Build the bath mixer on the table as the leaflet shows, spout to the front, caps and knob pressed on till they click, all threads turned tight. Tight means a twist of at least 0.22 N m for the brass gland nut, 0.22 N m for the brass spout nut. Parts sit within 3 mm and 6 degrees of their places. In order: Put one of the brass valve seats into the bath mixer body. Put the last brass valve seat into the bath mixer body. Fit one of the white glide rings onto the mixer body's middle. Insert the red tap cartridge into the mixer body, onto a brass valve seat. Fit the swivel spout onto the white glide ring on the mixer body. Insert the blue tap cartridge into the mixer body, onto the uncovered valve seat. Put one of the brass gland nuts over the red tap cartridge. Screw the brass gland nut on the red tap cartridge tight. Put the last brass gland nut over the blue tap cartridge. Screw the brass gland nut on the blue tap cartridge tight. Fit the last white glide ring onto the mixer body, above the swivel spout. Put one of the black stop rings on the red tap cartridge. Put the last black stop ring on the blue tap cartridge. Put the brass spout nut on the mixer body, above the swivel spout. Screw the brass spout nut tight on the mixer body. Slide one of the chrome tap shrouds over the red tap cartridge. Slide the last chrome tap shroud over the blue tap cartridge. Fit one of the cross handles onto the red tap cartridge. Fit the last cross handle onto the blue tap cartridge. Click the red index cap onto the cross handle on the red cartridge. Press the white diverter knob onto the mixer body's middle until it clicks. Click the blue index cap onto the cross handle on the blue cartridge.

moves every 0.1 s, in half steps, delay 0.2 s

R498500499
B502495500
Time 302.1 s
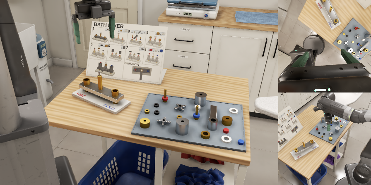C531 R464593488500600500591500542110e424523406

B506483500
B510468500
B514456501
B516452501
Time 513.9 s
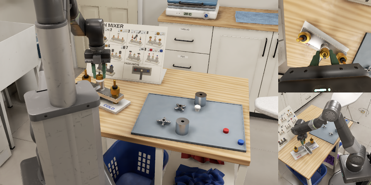C531 R457659544500600500600500491031e441539476

R500500497500604500500
R500500497500602500500
R500500497500602500500
R500500497500600500500
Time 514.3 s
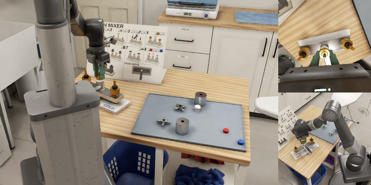C531 R457659544500600500564500424031e441539476

R500500497500588500500
R500500497500568500500
R500498497500538500500
hold
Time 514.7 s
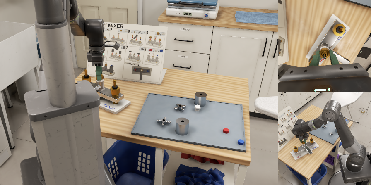C531 R457659544500600500498500400031e441539476

hold
R500498497500510500500
R500498497500518500500
R500498497500514500500
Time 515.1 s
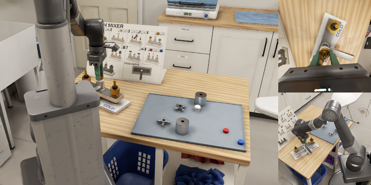C531 R457659544500600500481500402031e441539476

hold
hold
R500498497500510500500
R500498497500518500500
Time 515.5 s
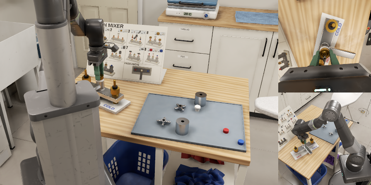C531 R457659544500600500472500404031e441539476

R500498497500514500500
hold
hold
R500498497500510500500
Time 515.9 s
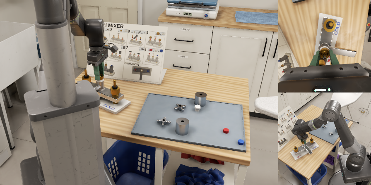C531 R457659544500600500464500407031e441539476

R500498497500518500500
R500498497500514500500
hold
hold
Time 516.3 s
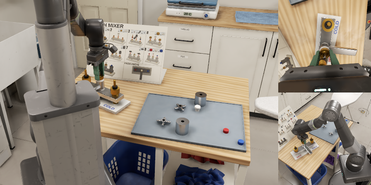C531 R457659544500600500458500409031e441539476

R500498497500514500500
R500498497500526500500
R500498497500518500500
R500498497500506500500
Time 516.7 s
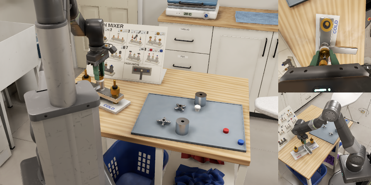C531 R457659544500600500452500412031e441539476

hold
hold
R500498497500514500500
R500498497500526500500
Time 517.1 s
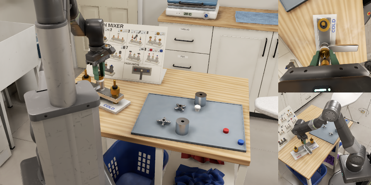C531 R457659544500600500445500416031e441539476

R500498497500518500500
R500498497500506500500
hold
hold
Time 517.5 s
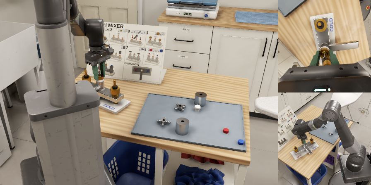C531 R457659544500600500436500423032e441539476

R500498497500510500500
R500498497500520500500
R500498497500514500500
hold
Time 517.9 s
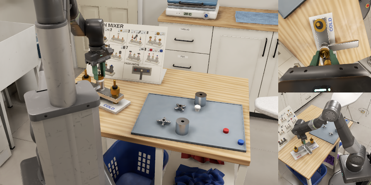C531 R457659544500600500432500427031e441539476

hold
R500498497500510500500
R500498497500516500500
R500498497500512500500
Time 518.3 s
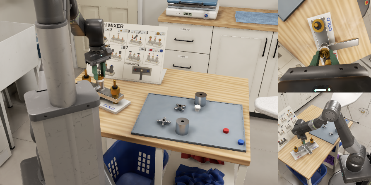C531 R457659544500600500429500430031e441539476

hold
hold
R500498497500510500500
R500498497500518500500
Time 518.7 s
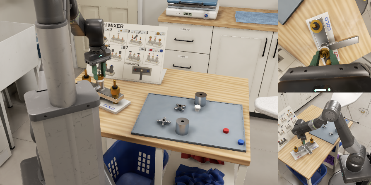C531 R457659544500600500424500435031e441539476

R500498497500514500500
hold
hold
R500498497500506500500
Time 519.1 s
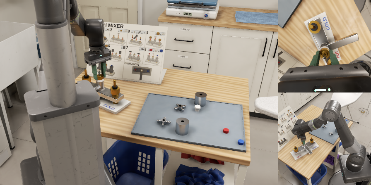C531 R457659544500600500419500441031e441539476

R500498497500510500500
hold
hold
R500498497500508500500
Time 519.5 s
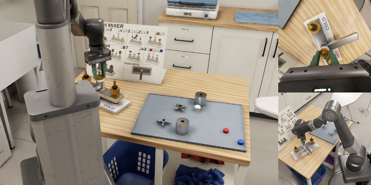C531 R457659544500600500418500443031e441539476

R500498497500512500500
hold
hold
R500498497500504500536
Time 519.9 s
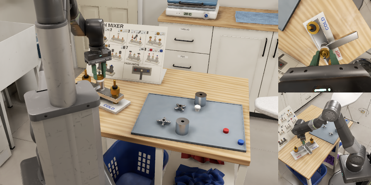C531 R457659544500600500416500446031e441539476

hold
hold
hold
hold
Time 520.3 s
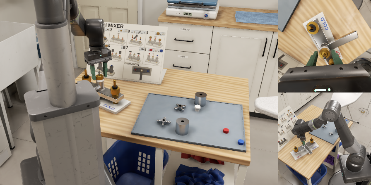C531 R457659544500600500415500447057e441539476

hold
R500494497
R500472497
R500446497500498500500
R502426494500488500500
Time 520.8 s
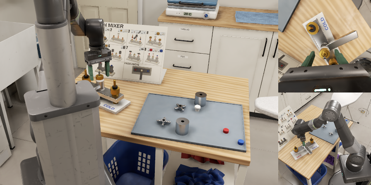C531 R457659544500600500415500448067e441539476

R506414492500476500500
R520416483500468500500
R533424473500464500500
R546440460500464500500
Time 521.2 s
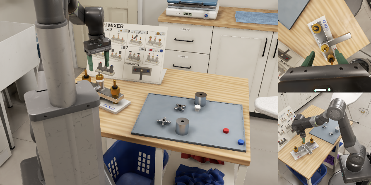C531 R458644543500600500420500440067e441534467

R557456454500464500500
R564474449500464500500
R566484446500464500500
R567494444500462500500
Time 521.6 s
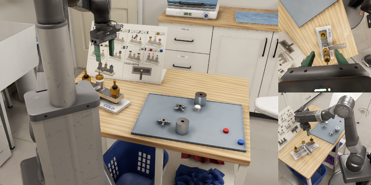C531 R467631536500600500439500421067e445530456

R569500446500462500500
R568506447498464499500
R568512447500464497500
R568516447501464498500
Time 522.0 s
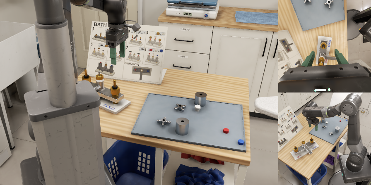C531 R482629524499600500463500407067e449527449

R568516447500464500500
R566518449498462499500
R566522449498462499500
R566524449500464500500
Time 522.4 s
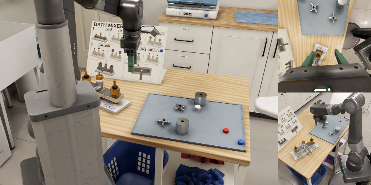C531 R497632513499600500490500401067e453527446

R565526450501464498500
R565528450500462497500
R564530452498462499500
R563532453498464499500
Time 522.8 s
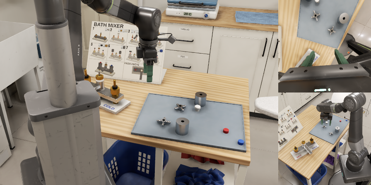C531 R512638502499600501518501402067e459528446

R563534453500464500500
R561538452500462500500
R560542454500462497500
R557546457500464497500
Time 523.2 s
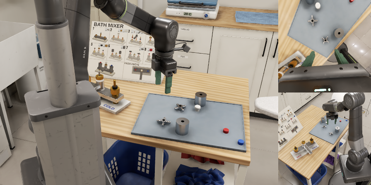C531 R527645492499600500544500410067e468530448

R553550461500464500500
R545560468500464500500
R536564473498466499500
R520556483498476499500
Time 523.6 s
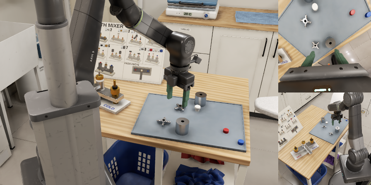C531 R540656482499600500567501426067e479534451

R505542494501486498500
R498522499501494498500
hold
hold
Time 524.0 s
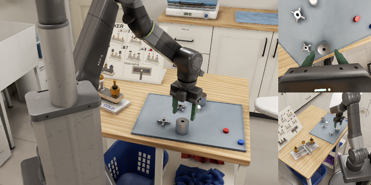C531 R545668479500600500580500440067e488540454

hold
hold
R497500500
R496500502
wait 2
